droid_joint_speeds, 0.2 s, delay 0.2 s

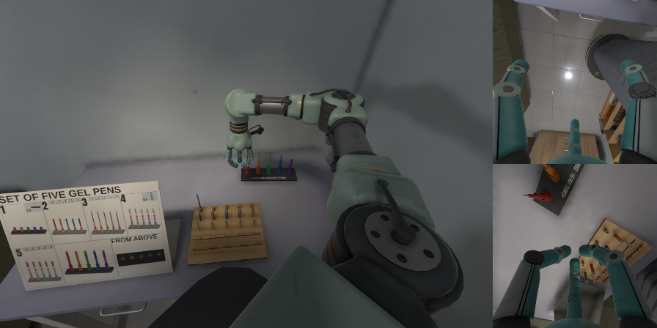R joints 87 64 -93 90 120 -101 -80, 493 -432 172, 0 0 -100, -74 67 0, 15, tips 0 -15 146, 14 8 146, -13 8 147. L joints 109 58 -80 126 -115 132 -67, 359 268 369, 0 1 -100, 0 -100 -1, 142, tips 0 82 147, 71 -41 147, -71 -41 147. Torso joints 376. Base. Head -45 42. Camera 85 -60 668, 52 -52 -67, -71 -71 0

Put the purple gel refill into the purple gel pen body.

[0.12, -0.47, -0.20, 0.15, -0.06, 0.17, 0.49, 0.89, 0.000, 0.000, 0.000, 0.000, 0.000, 0.000, 0.000, 0.000, 0.000, 0.02, 0.01, -0.04, 0.01, 0.02, -0.04, 0.02, 0.00, 0.000, 0.000, 0.000, 0.000, 0.000, 0.000, 0.000, 0.000, 0.000, 0.003, 0.000, 0.000, 0.00, 0.00, 0.00]
